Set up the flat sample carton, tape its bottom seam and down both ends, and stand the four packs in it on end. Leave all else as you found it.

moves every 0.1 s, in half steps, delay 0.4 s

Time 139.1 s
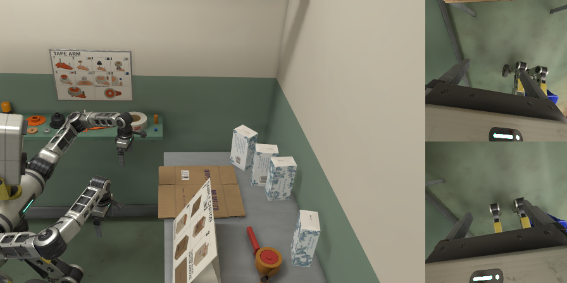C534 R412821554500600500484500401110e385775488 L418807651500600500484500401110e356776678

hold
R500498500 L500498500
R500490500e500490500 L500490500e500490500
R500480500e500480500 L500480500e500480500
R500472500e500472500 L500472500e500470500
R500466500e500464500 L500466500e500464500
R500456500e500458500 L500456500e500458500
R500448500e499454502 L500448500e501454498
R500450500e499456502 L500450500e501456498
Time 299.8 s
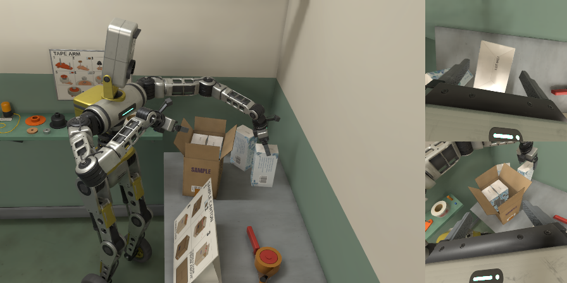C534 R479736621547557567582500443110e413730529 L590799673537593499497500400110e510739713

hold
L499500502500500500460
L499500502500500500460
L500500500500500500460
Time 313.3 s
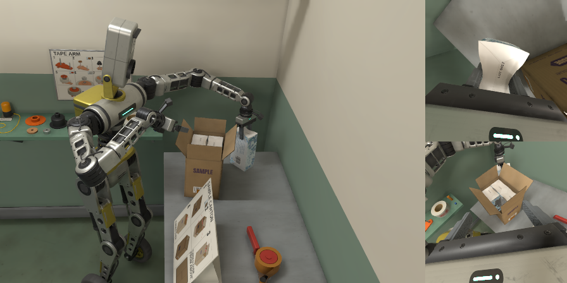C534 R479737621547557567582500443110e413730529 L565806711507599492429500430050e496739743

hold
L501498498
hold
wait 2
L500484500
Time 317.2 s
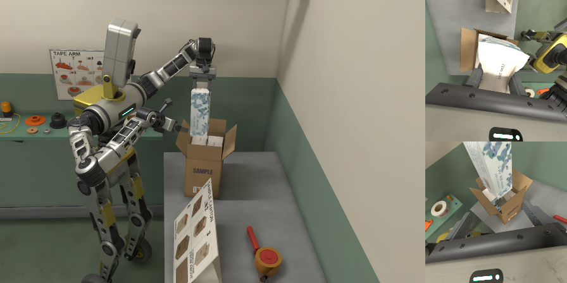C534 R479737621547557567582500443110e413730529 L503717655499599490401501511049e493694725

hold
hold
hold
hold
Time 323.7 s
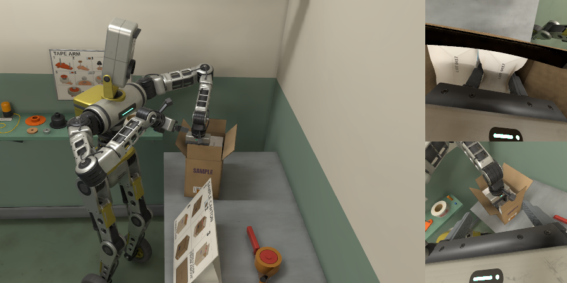C534 R479737621547557567582500443110e413730529 L502802652499600494401500513052e506724723

hold
L503498500
hold
hold
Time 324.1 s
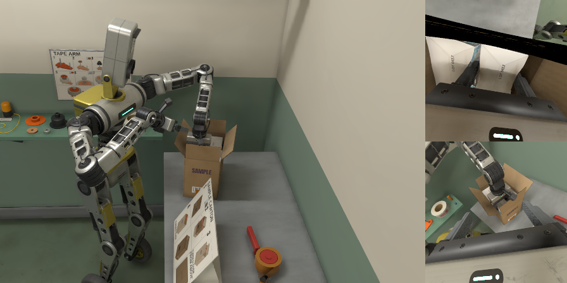C534 R478737621547557567582500443110e413730529 L503802652499600494401500513073e506724723

L503492500
L503480500
L504456498
L508432499e490468510
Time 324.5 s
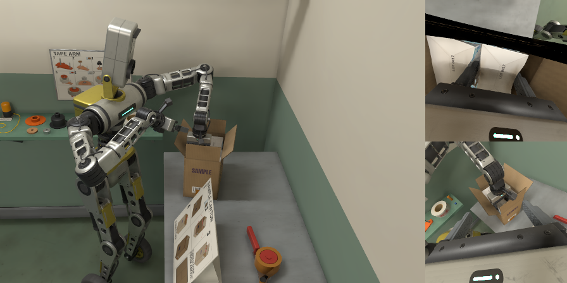C534 R478737621547557567582500443110e413730529 L503801652499600494401500513073e506724723

L513408500e486460512
L517390500500500500537e483456512
L519378505
L522374511
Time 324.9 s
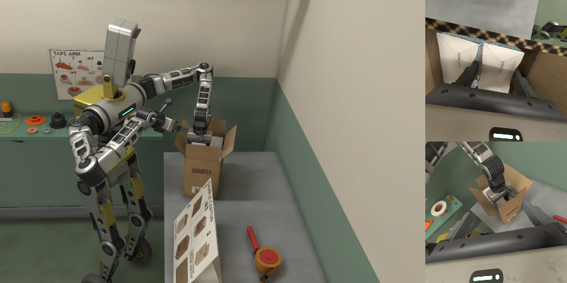C534 R479737621547557567582500443110e413730529 L504793652499600494401500513073e505720725

L521374521
L518374529
L515380534e478466513
L512390534e480468510
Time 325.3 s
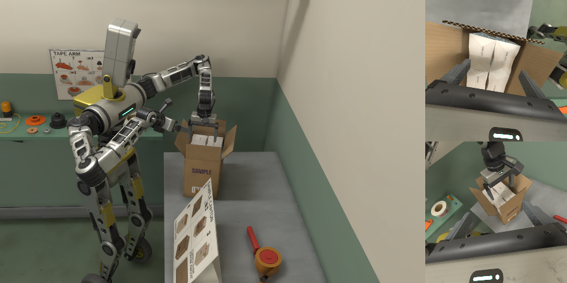C534 R479737621547557567582500443110e413730529 L509767653500600494401500513110e501711728

L508416526e486476505
L505446516e492482501
L504476508
hold
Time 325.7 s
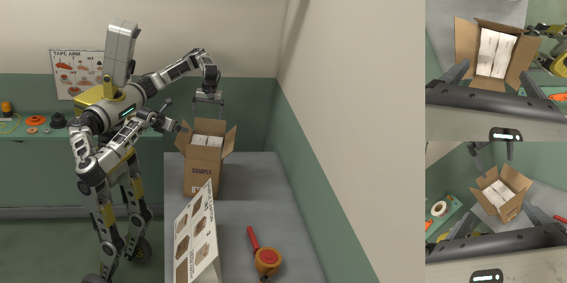C534 R478737621547557567582500443110e413730529 L512741660500600494401500513110e497705731

L502500501
hold
L500500500
hold
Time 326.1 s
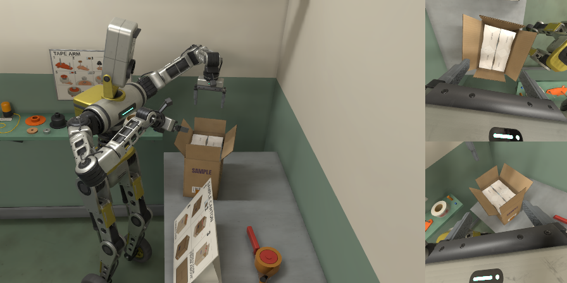C534 R479737621547557567582500443110e413730529 L513734662499600494401500513110e495702731

hold
hold
hold
hold
hold
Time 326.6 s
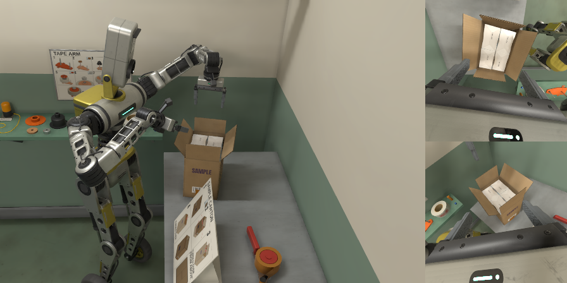C534 R479737621547557567582500443110e413730529 L513734662500600494401500513110e495702731

hold
hold
hold
hold
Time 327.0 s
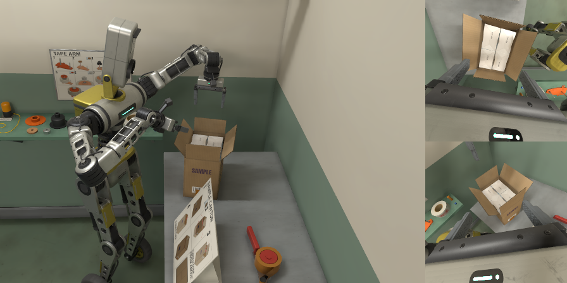C534 R479737621547557567582500443110e413730529 L513734662500600494401500513110e495702731

hold
hold
hold
hold
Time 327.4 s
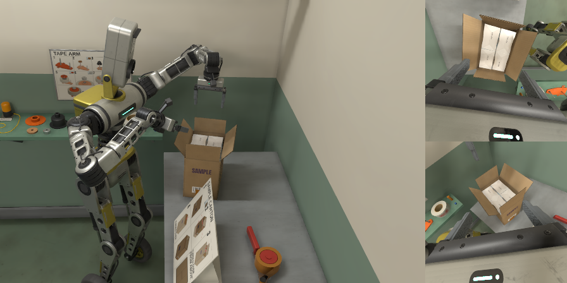C534 R479737621547557567582500443110e413730529 L513734662500600494401500513110e495702731

done
